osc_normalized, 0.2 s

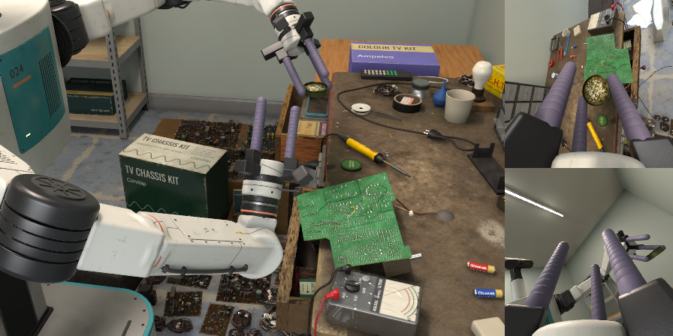R 601 -41 308, 4 63 78, 99 6 -10, 62. L 668 171 274, 48 -66 -58, -87 -28 -41, 58. Camera 709 -919 732, -14 84 -52, 99 16 0

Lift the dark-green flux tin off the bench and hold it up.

[-0.057, 0.179, -0.005, 0.216, 0.008, 0.058, -0.07, -0.123, -0.087, 0.191, 0.000, 0.005, 0.084, 0.16]
